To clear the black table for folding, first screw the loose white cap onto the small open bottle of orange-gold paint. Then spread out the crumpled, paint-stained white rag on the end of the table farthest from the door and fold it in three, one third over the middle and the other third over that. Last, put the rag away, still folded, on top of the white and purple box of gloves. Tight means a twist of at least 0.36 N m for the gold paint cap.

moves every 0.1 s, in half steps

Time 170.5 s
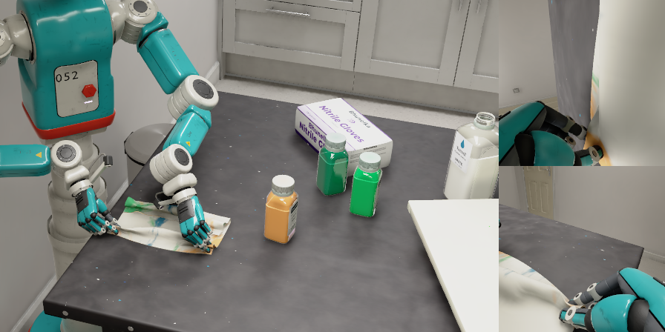C533 R446719533572569492489500401000t512526583i511536584m504529549r494526544l486526540e371689551 L489719522562579493511500599000t510475582i510462583m504472549r494473544l486474540e478683595

Rt498506498i500497499 L501502504t500495500
Rt499512496i501491497m500500499r500500499l500500499 Lt500494500i501507499
Rt499513496i501490497m500500498r500500498l501500498 Lt500493499
Rt499512496 Lt501492499i501504499
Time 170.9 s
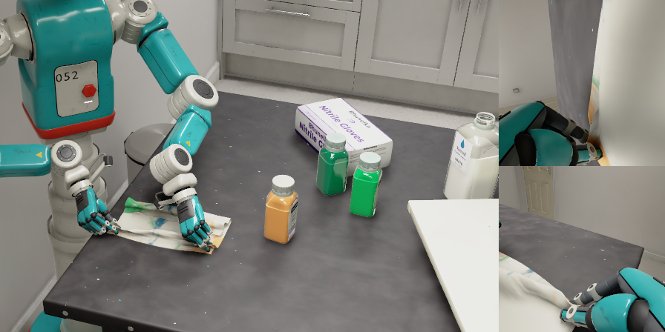C533 R446719533572569492489500401000t512527583i511536584m504529548r494526543l486526538e371689551 L489719523562579493511500599000t509475583i511464583m504472549r494473544l486474540e478683595

Rm500500498r500500498 Lt501493498
Rt499513496m500500498r500500498l500500499 Lt502489497i502511496m500500499r500500499l500500499
Rm500500498l500500499 Lt502488497i502512496m500500498r500500498l500500498
Rm500500498
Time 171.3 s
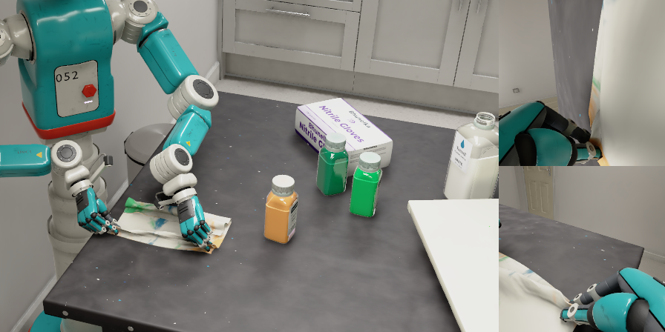C533 R446719533572569492489500401000t512527583i511536584m504529546r494526541l486526537e371689551 L489719523561579493511500599000t508475583i511465583m504471548r494473543l486474538e478683595

Rl500501499 Lm500500498r500500498
Ri502489496r499501499 Lm500500498r500500498l500500498
Lm500500498
R501498504491500504500 L500498506491500502500m500500498r500500498
R504490509475500508500 L501490511475500508500m500500498
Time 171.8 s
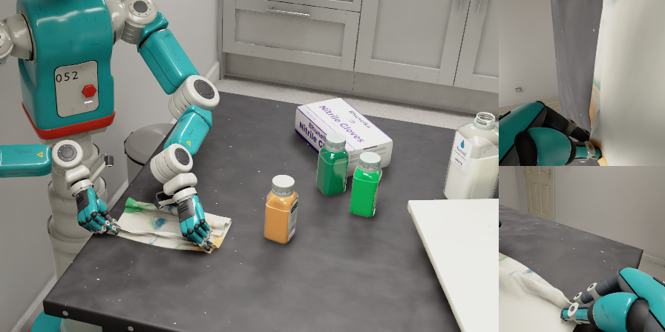C533 R446719534570570489489495401000t512528583i511537584m504529545r493527540l486527536e371689551 L489719523561579490511505599000t508475583i511466583m504471546r494473540l486474536e478683596

R505482514464500509500 L501484513464500511500r500499499
R504478518458500512500t499511496i501490496e522506502 L500478516460500512500l500499500e520516542
R505478520458500512500 L499478518458500512500e516518543
R507480520458500512500 L501482519456500511500
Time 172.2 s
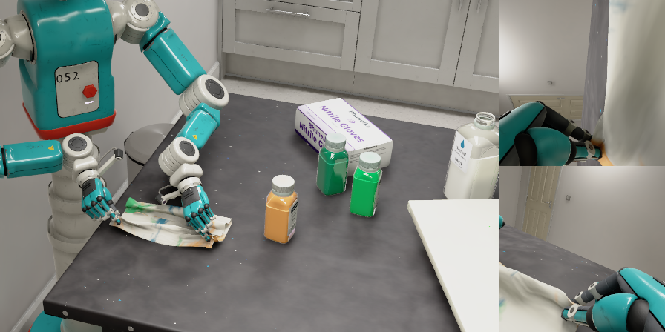C533 R447715536565569468491466406000t511528583i510538584m504529545r493527540l486527536e375691552 L489715525553578466509534593000t508475583i511466583m504471545r494472539l486473536e483687605

R506482524457500514500i502489497 L503484521457500514500
R507484529457500514500 L504486524459500514500
R507488529461498517500 L506488526461498517500
R507490529463496521500 L504490524461498521500
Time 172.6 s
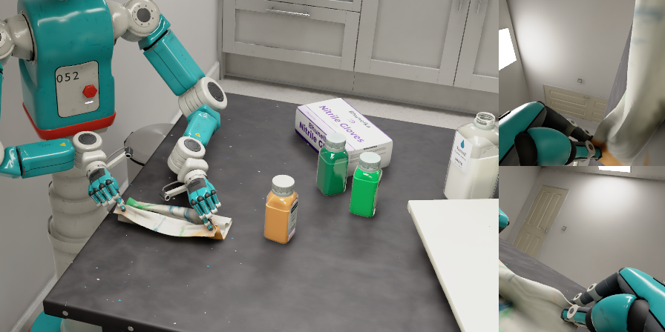C533 R449712541557564449497439421000t511528583i511537584m504529545r493527540l486527536e380693554 L491712529545570445502561579000t508474583i511466583m504471545r494472539l486473536e481693615

R507492527466496526500 L504492524466496526500
R507496527469496531500e531498502 L505496522469496531500
R507498527472496534500e531496500 L507498522472494534500
R507500527476494535500e526500503 L507500522476494535500
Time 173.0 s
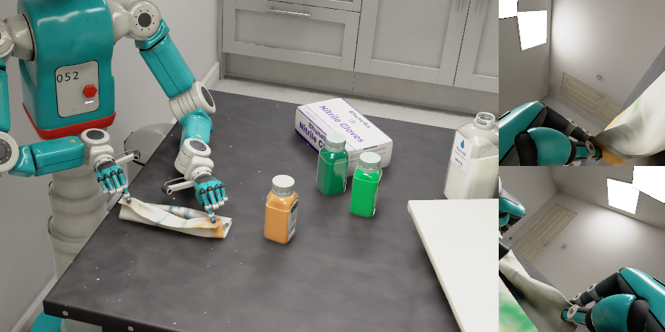C533 R450711546544563436516425436000t511528583i511537584m504529545r493527540l486527536e386694555 L492711533531566431484575564000t508474583i511466583m504471545r494472539l486473536e475699622

R507502527478492538500e516508510 L507502522478494536500
R508504525481492541500e513508512 L505504522480492538500
R508504525486492540500 L505506520484490539500
R506506524488492538500e512504509 L506506518488490538500
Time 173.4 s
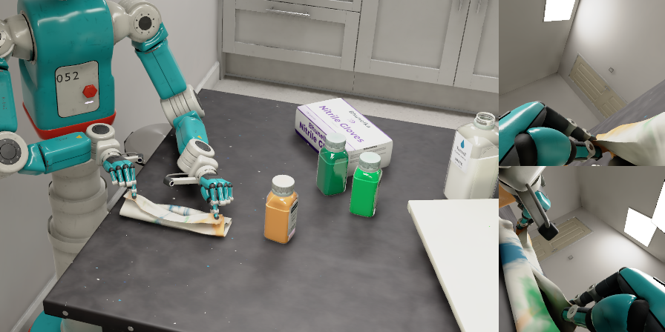C533 R452712551529566430541426447000t511527583i511537584m504529545r493527540l486527536e390695557 L493712537517563424459575553000t508474583i511466583m504471545r494472539l486473536e470703625

R504504518490492529500t499510497i501492497m500500501e505508512 L505504514492494529500t502490497i501508497
R502502509t499501499i500499499m500500502r500500501l500500501 L500500508496498515500t502498499i500501499m500500501r500501502l500501501
R499500504499500504500t499492499i499506499m500500504r500500502l500500502 Lt501506499i499492500m500500503l500501502
Rt499489499i499510500 Lt502509498i499487500m500501504l500500502
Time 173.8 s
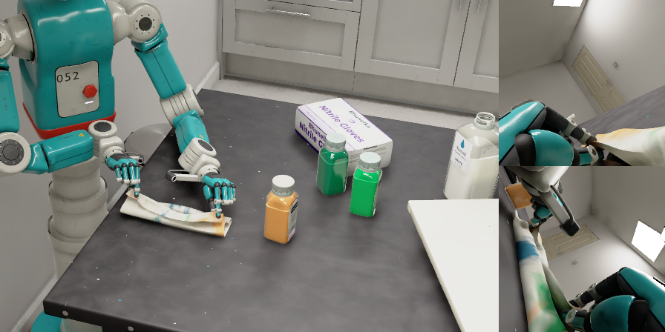C533 R453713553524566429549429450000t510524583i511538584m504528548r493527541l486527537e391696558 L493713539512562423450571550000t509477583i511464583m504471546r494473541l486474537e469703627

Rt499489498i499510498r500500502 Lt501509498i499486499m500500503r500500503l500500502
Rt500493499i500507499l500500501 Lt500506499i499492499
Rt500497500i500502500r500500501 Li500498500
Rr500500501
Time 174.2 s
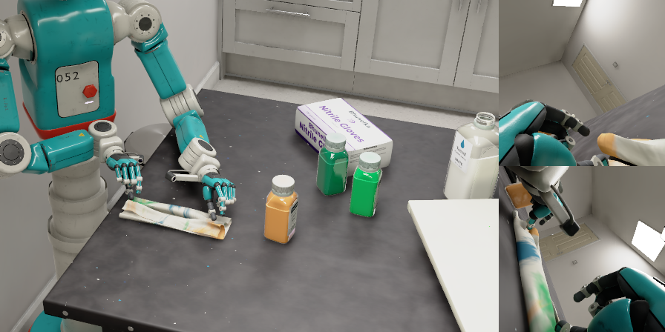C533 R453713553524566429549429450012t510515582i510546583m504529549r493527543l486526539e391696558 L493713539512563423451571550012t510484582i510453582m504471549r494473544l486474539e469703627

hold
R499498504t500501500 L498500506
R500498508 L499498510
R501498513 L501496513
